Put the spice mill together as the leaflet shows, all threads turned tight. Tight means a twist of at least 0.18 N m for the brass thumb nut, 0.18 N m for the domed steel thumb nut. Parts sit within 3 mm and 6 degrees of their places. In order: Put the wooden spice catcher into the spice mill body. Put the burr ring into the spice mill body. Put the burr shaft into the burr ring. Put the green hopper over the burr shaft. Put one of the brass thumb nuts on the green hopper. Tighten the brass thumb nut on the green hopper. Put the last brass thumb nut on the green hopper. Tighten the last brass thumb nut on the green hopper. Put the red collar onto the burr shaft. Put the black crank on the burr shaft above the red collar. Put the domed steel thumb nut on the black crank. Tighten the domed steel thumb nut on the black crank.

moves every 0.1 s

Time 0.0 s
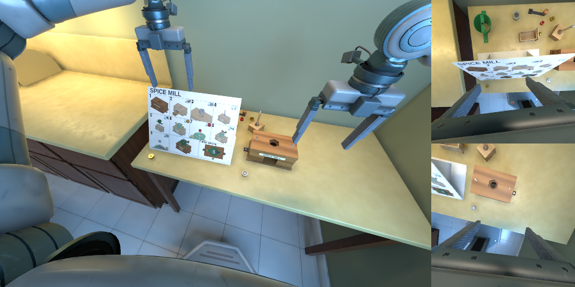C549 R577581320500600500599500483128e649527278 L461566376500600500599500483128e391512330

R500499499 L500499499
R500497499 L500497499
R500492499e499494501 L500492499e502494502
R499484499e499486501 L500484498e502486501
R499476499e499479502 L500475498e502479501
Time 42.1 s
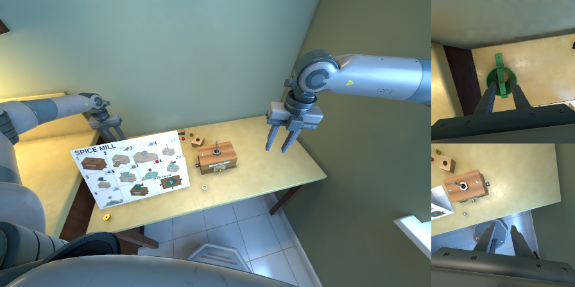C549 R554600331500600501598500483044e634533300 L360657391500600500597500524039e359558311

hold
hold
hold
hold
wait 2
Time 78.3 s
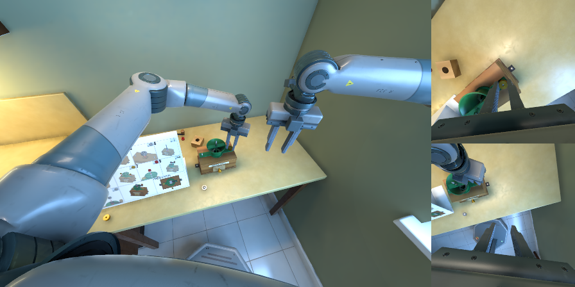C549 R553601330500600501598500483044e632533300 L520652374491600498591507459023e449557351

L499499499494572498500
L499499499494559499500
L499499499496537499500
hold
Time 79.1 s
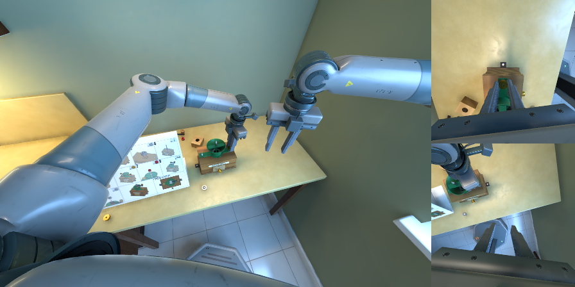C549 R553601330500600501598500483044e632533300 L520652374491600498539501408023e449558351

L499498499504453501508
L499499499506435502500e504499500
L499499499507430502500
L499499499507429502500
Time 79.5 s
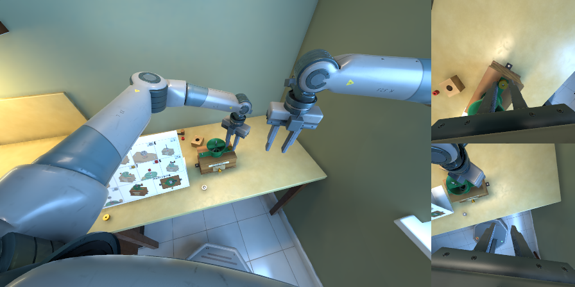C549 R553600330500600501598500483044e632533300 L520651375491600498585507448031e449556351

L499498499507428501500
L499499499507428501500
L499499499506428501500e504498500
L499499499506428502500
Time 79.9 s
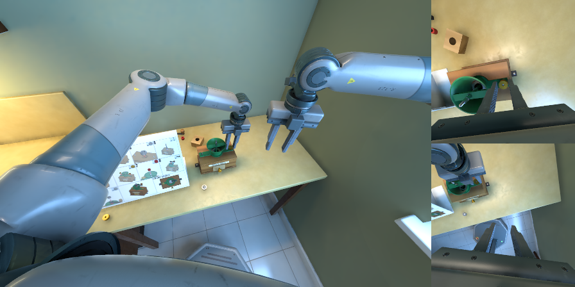C549 R553600330500600501598500483044e632533300 L520651374491600498595509530031e449556351

L499499499506428502500
L499500498507428502500
L499499498507429502500
L499498499507429502500
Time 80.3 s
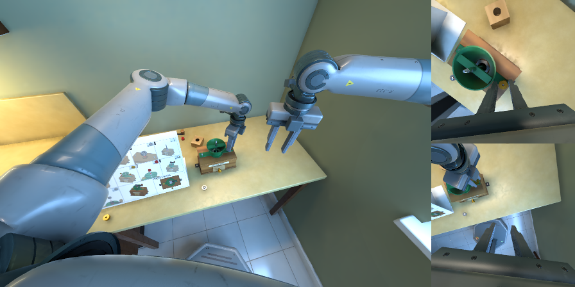C549 R553601330500600500598500483044e632533300 L520652374490600497541506591031e450555351

L499499499507429501500
L499499499507428501500e502497500
L499499499507428502500
L499499499507428502500
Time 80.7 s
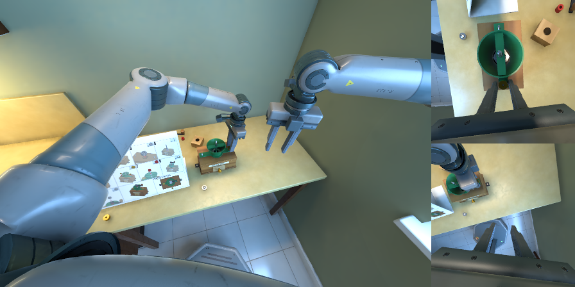C549 R553601330500600501598500483044e632533300 L520651374491600498459499591031e450554351

L499499499507428502500
L499499499507428502500
L499499499507429501500
L499499499507429501500e504496500
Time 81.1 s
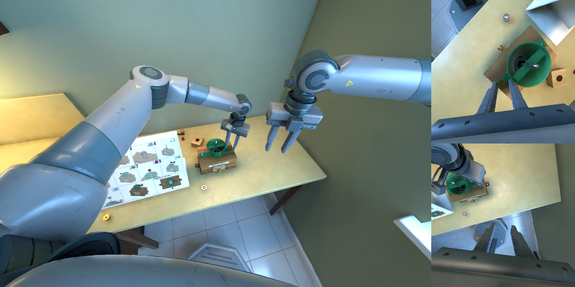C549 R553601330500600501598500483044e632533300 L520652374491600498405492530031e451553351

L499499499507429501500
L500498499506428502500
L499499499506428502500
L499499499506428502500
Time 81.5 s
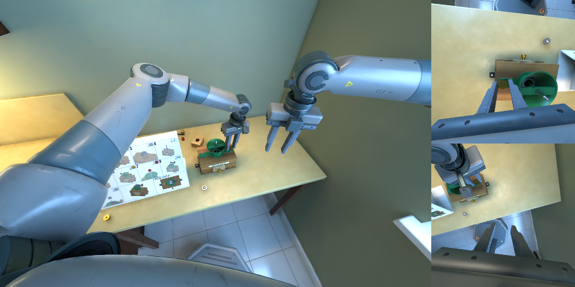C549 R553601330500600501598500483044e632533300 L520652374491600497415491448031e451551351

L499499499506432502500
L499499499505452501500
L499499499503474501500
hold
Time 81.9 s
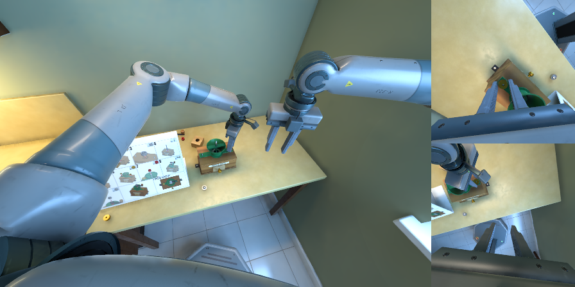C549 R553601330500600500598500483044e632533300 L520652374491600498461494408031e452550351

hold
hold
hold
L499499499498524499469
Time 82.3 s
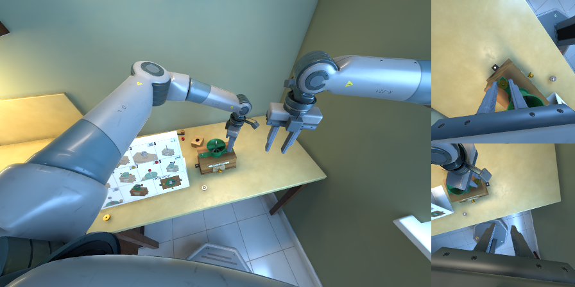C549 R553601330500600501598500483044e632533300 L520652374491600498462494407031e452550351

L499499499496547498500e500504500
L499499499494565498500
L499499499493570498500
L499499499493572499500
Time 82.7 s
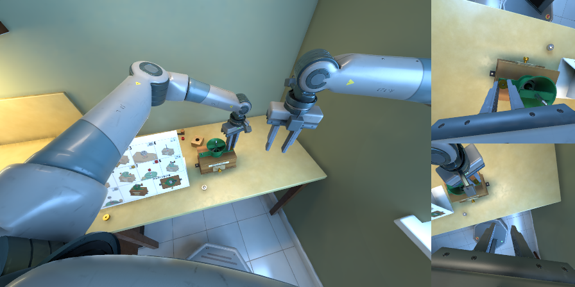C549 R553600330500600501598500483044e632533300 L520651374491600498411491456024e451550351

L499499499493572499500
L499499499494572498500
L499499499493572498500
L499499499493572498500e501506500
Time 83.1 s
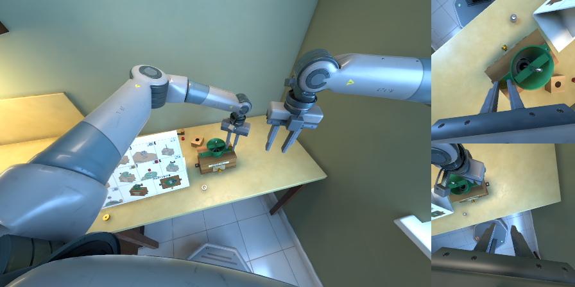C549 R553600330500600501598500483044e632533300 L520651374491600498408492538023e450553351

L499499499493572498500
L499499499493572498500
L499499499493572498500
L499499499493571498500
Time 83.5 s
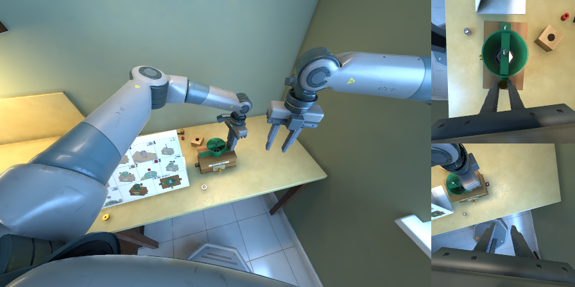C549 R553599330500600501598500483044e632533300 L520650374490599498468499595023e450553351

L499499499493571497500e500504500
L499499499493571497500
L499499499493572498500
L499499499493572498500
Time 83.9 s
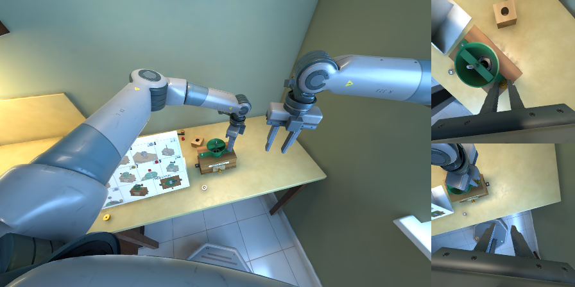C549 R553601330500600500598500483044e632533300 L520652375491600498549506587023e449555351

L499499499493572499500
L499499499493572499500
L499499499493572499500
L499499499493572499500
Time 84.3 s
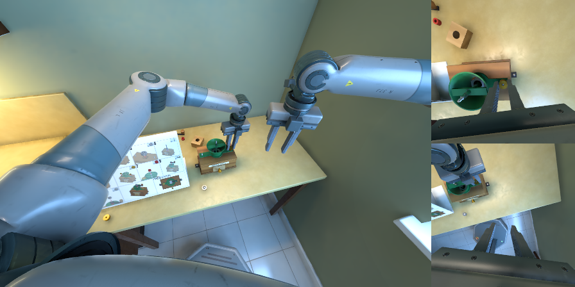C549 R553601330500600500598500483044e632533300 L520652374491600498597509521023e449557351

L499499499493572499500
L499499499493572499500e502502499
L499499499493572498500
L499499499493571498500
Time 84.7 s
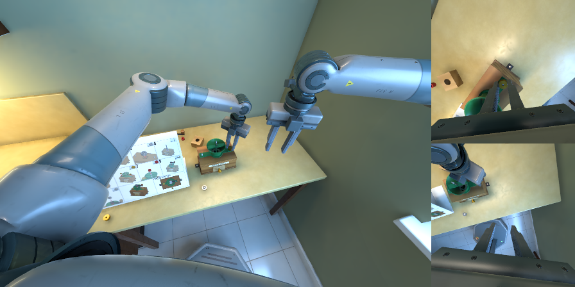C549 R553601330500600501598500483044e632533300 L520652374491600497580506440023e449557351

L499499499494568498500
L499499499496548498500
L499499499498526499500
hold
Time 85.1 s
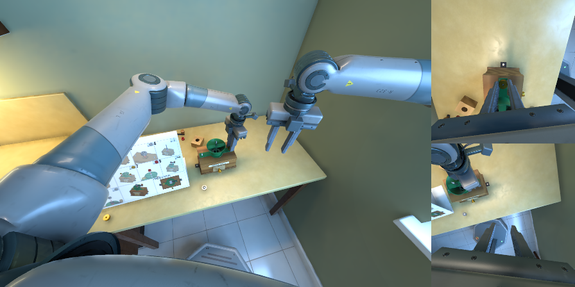C549 R553601330500600501598500483044e632533300 L520652374491600498539502408023e449558351

hold
hold
L499499499502477500510
L499499499504453501508e504497500
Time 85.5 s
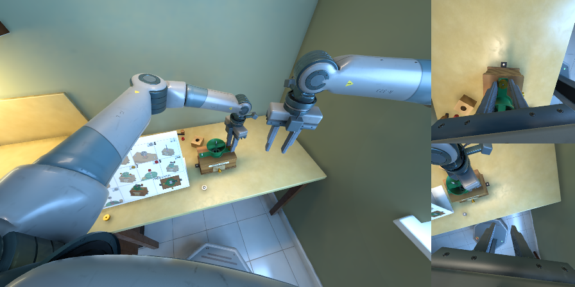C549 R553601330500600501598500483044e632533300 L520652374491600498550503413032e449558351

L499499499506435501500
L499499499506430502500
L499499498506429502500
L499499499506428502500
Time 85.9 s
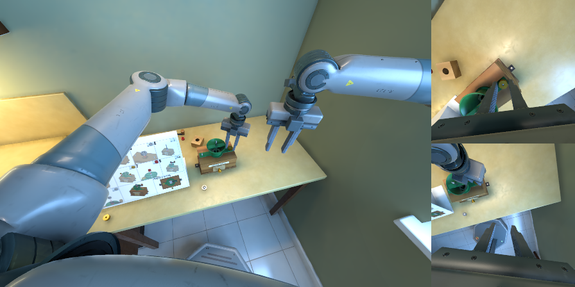C549 R553601330500600501598500483044e632533300 L520651374491600497597509477031e449556351

L499499499507428502500
L499499499507428502500
L499499499507428501500
L499499499507428501500
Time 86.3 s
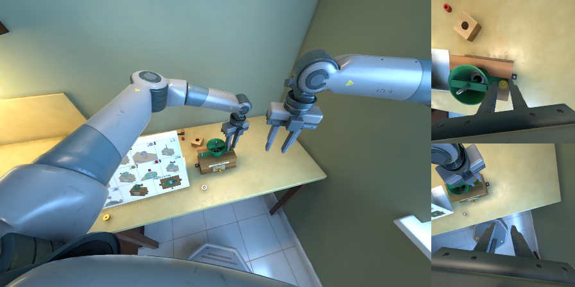C549 R553601330500600501598500483044e632533300 L520651374491600497581509558031e449556351

L499499499507428501500e502497500
L499499499507429502500
L499499499507429502500
L499499499506429502500
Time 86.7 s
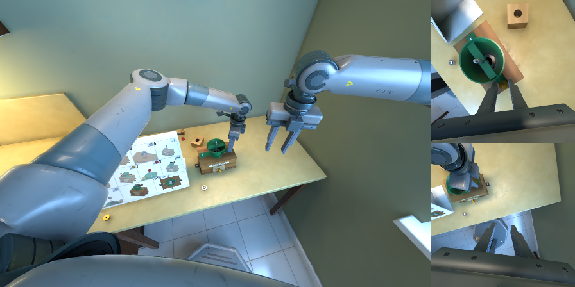C549 R553601330500600501598500483044e632533300 L520652374491600498511503599031e450555351

L499499499507428501500
L499498499507428501500
Re499502501 L499499499507428502500e504497500
L499499499506428502500
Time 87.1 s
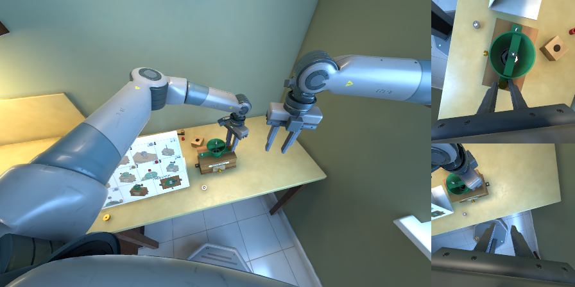C549 R553601330500600500598500483044e633533300 L520652374491600498433496574031e450554351

L499499499506428502500
L499499499507428502500
L499499499507429502500
L499499499507429502500
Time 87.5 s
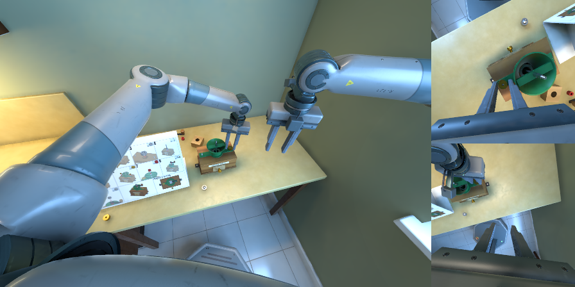C549 R553601330500600501598500483044e632533300 L520652374491600497400491499031e451553351

L499499499507429502500e505495500
L500499499507428502500
L500499499507428502500
L499499498506432502500
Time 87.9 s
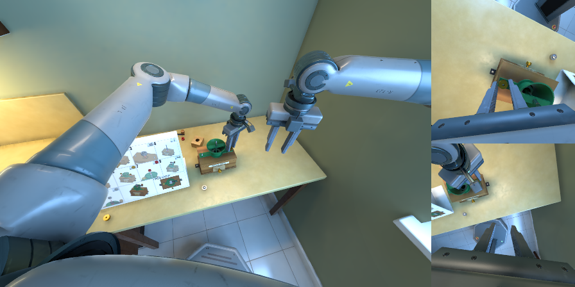C549 R553601330500600501598500483044e632533300 L520652374491600498435492424031e452551351

L498499499505452501500
L498499499503474500500
hold
hold
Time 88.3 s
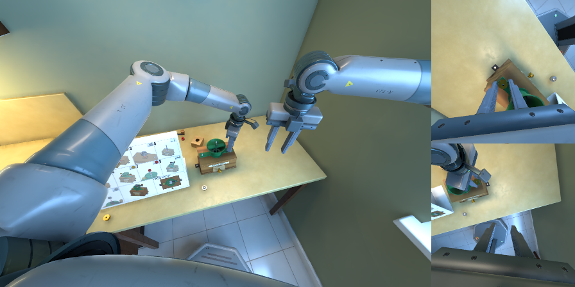C549 R553601330500600500598500483044e632533300 L520652374491600498463495407031e452550351

hold
hold
L500499499497524500469
L499499499495547499500
L499499499494565498500
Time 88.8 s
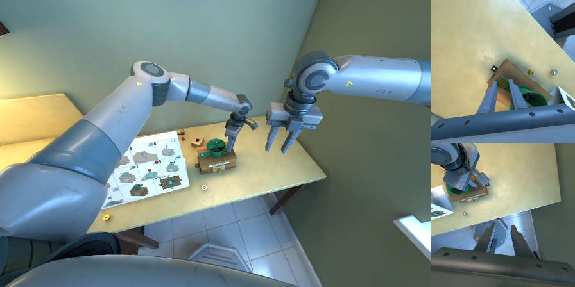C549 R553601330500600501598500483044e632533300 L520652374491600497444492418031e452551351

L499499499494569498500
L499499499494570498500e500505500
L499499498494571498500
L499499498494571498500
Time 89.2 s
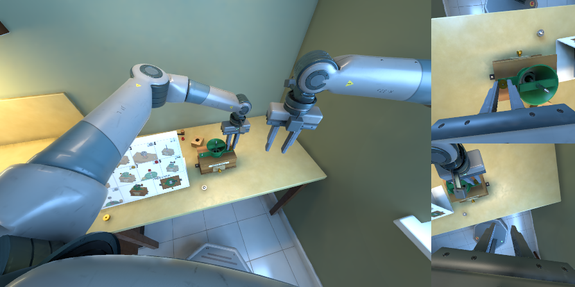C549 R553601330500600501598500483044e632533300 L520651374491600498402491485024e451552351

L499499499493571498500
L499499499493571499500
L499499499493571499500
L499499499494571498500
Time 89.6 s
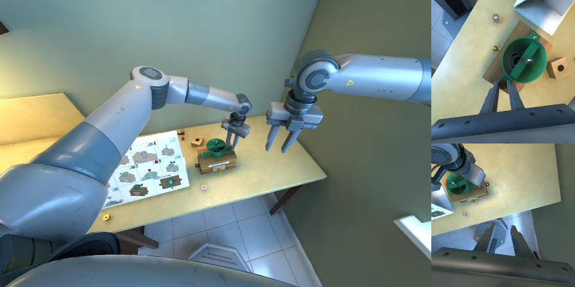C549 R553600330500600501598500483044e632533300 L520651374490600498423494564023e451554351

L499499499493571498500
L499499499493571498500e501504500
L499499499493571498500
L499499499493571498500
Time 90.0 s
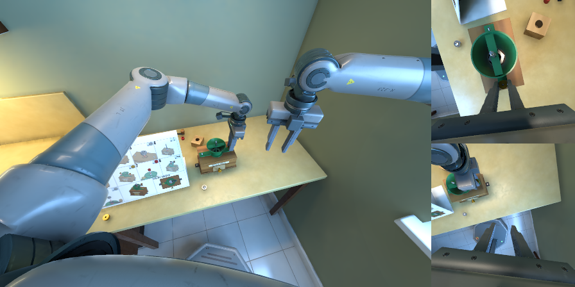C549 R553599330500600501598500483044e632533300 L520650375490600498496501600023e450553351

L499499499493570498500
L499499499493570498500
L499499499493571498500e503503500
L499499499493571499500
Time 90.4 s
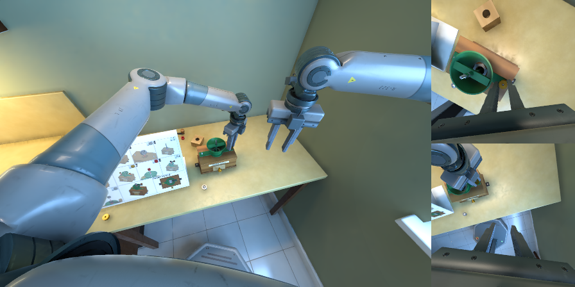C549 R553599330500600501598500483044e632532300 L520650375491600498571507571023e449555351

L499499499493571499500
L499499499493568499500
L499499499495549499500
L499499499498527500500
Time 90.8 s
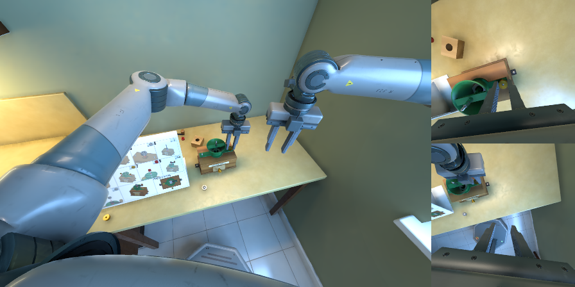C549 R553601330500600500598500483044e632533300 L520651374491600497600509502025e449557351

hold
hold
hold
L499499499498517499500
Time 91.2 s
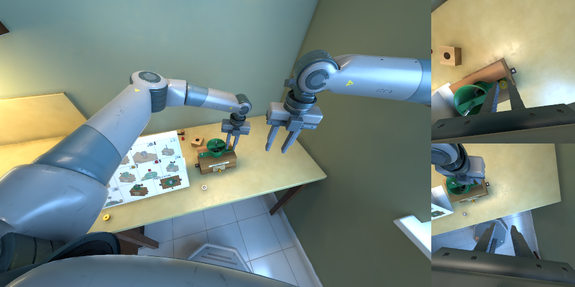C549 R553601330500600501598500483044e632533300 L520651374491600498599509494025e449556351

L499499499497532499500
L499499499497531499500
L499499499498518500500
hold
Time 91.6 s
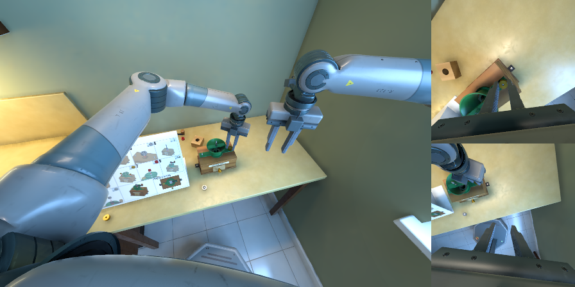C549 R553601330500600501598500483044e632533300 L520651374491600498593507465024e449557351

hold
hold
L499500499500501500510
L499500499500501500508
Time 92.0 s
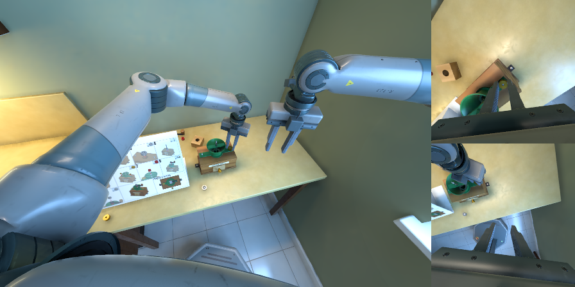C549 R553601330500600501598500483044e632533300 L520651374491600497593507464034e449557351

hold
hold
L499496499
L501485499
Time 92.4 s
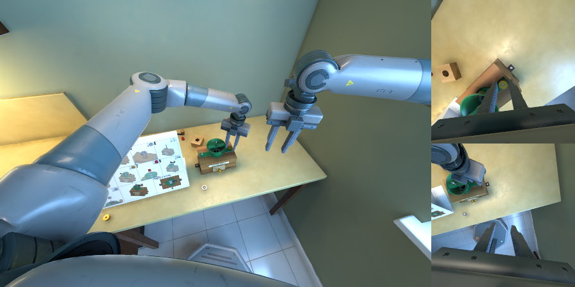C549 R553601330500600501598500483044e632533300 L520651374491600497593507463032e449557351

L503471500
L503459500
L500454498
L485454489500498500500
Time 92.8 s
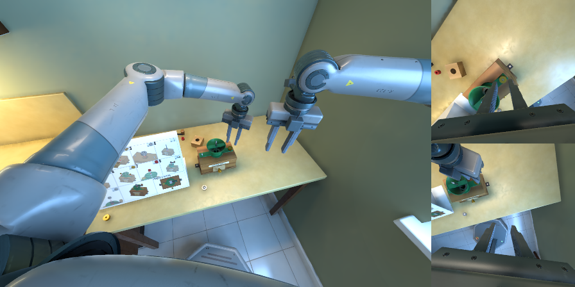C549 R553601330500600501598500483044e632533300 L521638374491600498593508463032e448551351

L468458481501495500500
L451468472501493499500e447473498
L442478467501492499500
L438488464500492499500
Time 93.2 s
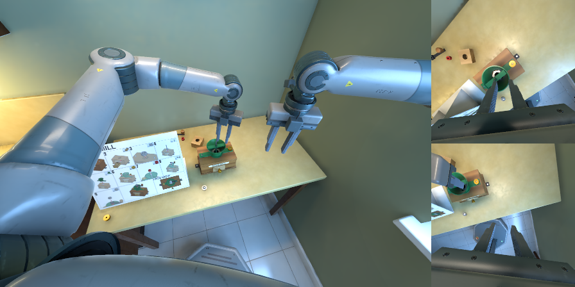C549 R553601330500600500598500483044e633534300 L506629366492600499595507471032e433541350

L437494464500492499500
L437497464500491499500
L437498464500491499500
L437498463500491500500e437496478
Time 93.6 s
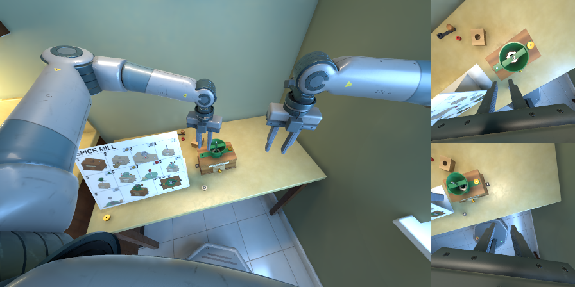C549 R553601330500600500598500483044e633534300 L485627354494600499598506480032e410539345

L437498463500491500500e437497474
L437502463500491500500e439501471
L438507463500491499500e439506467
L440515464500492499500
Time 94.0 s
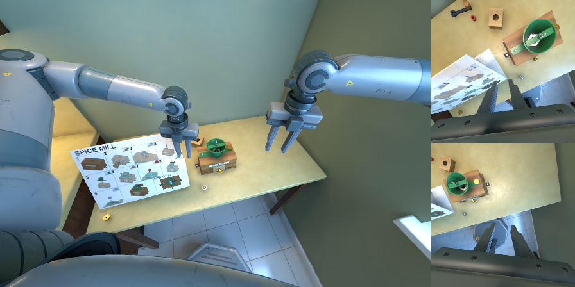C549 R553601331500600501598500483044e633533300 L464628342495600500599505491032e388538336

L441521465499492499500
L443525466499492500500
L443527466500492500500
L444527466500492500500
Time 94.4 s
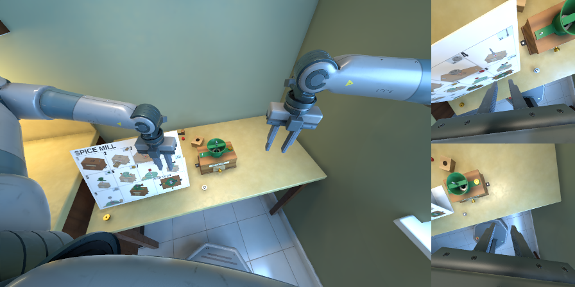C549 R553601331500600500598500483044e633533300 L444637331496600499600504500032e368545322

L443527466500492500500
L444527467500492500500
L444527466501492500500
L444527466501492499500
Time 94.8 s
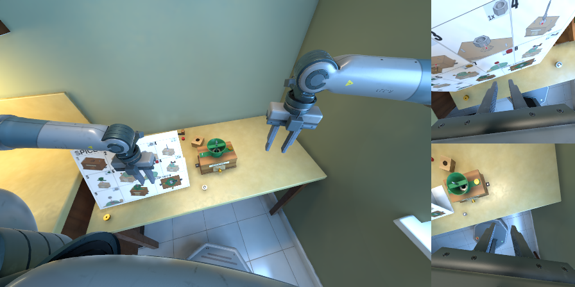C549 R553601331500600500598500483044e633533300 L425646320497600499600503510032e351552301

L444527466501492499500
L444527467500492499500
L445527467500492500500
L444527467500492500500
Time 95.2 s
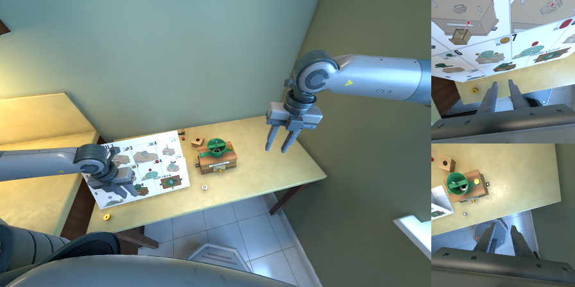C548 R554601331500600501598500483044e633533300 L406656310499600499598501519032e339556274

L444527467501492500500
L444527467501492500500
L445526468501492500500
L452523471500493500500
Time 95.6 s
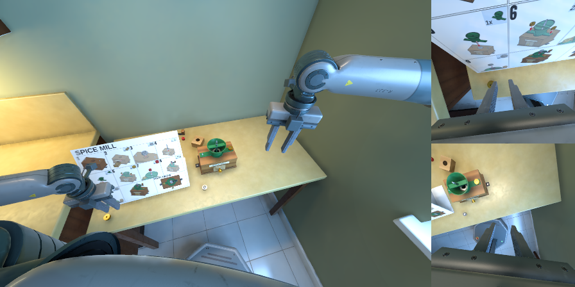C548 R554601331500600501598500483044e633533301 L387665299500600500596500528032e335555250

L461518477500495500500e500496462
L476510485500497500500
hold
hold
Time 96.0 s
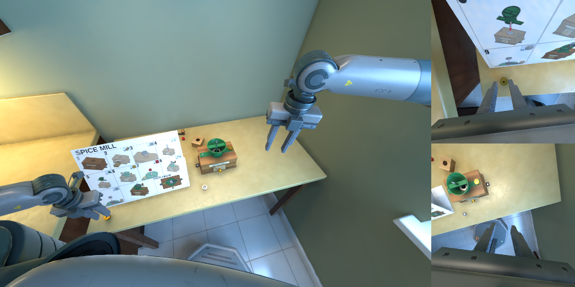C548 R554601331500600500598500483044e633534301 L379669294500600500595500531032e335554239

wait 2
L501499499
hold
L502499499
L503499499
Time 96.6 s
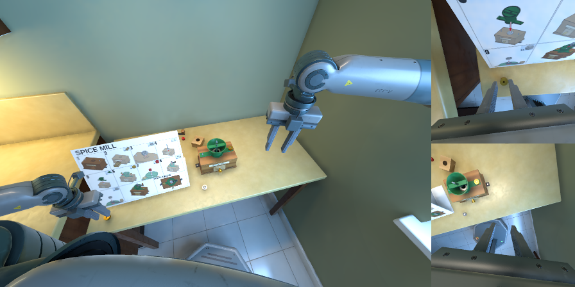C548 R554601331500600500598500483044e633534301 L379669294500600500595500531032e335554239

hold
hold
hold
L500506499500500500517e499498509
